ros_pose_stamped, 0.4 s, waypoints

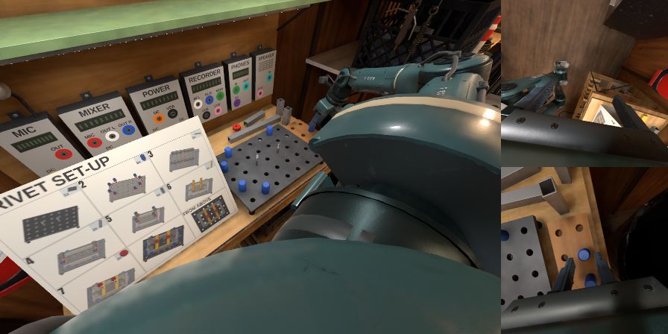R 321 -735 84, 34 -6 -94, -18 -98 0, 37. L 272 309 213, 1 -1 -100, 100 -7 1, 110. Base. Head -49 48. Camera 81 -59 550, 44 -50 -74, -75 -66 0
right_pose: {position: {x: 0.3209, y: -0.7353, z: 0.0836}, orientation: {x: 0.981, y: -0.088, z: 0.172, w: 0.015}}
right_gripper: {position: 0.0370}
left_pose: {position: {x: 0.2722, y: 0.3093, z: 0.2129}, orientation: {x: 0.731, y: 0.682, z: 0.002, w: 0.006}}
left_gripper: {position: 0.1100}
base: {forward: 0.0000, left: 0.0000, turn_left: 0.000}
head: {pan: -0.850, tilt: 0.840}

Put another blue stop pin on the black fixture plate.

right_pose: {position: {x: 0.3327, y: -0.7367, z: 0.0517}, orientation: {x: 0.981, y: -0.088, z: 0.172, w: 0.015}}
left_pose: {position: {x: 0.2726, y: 0.3091, z: 0.2128}, orientation: {x: 0.731, y: 0.682, z: 0.002, w: 0.006}}
base: {forward: -0.0002, left: 0.0000, turn_left: 0.000}
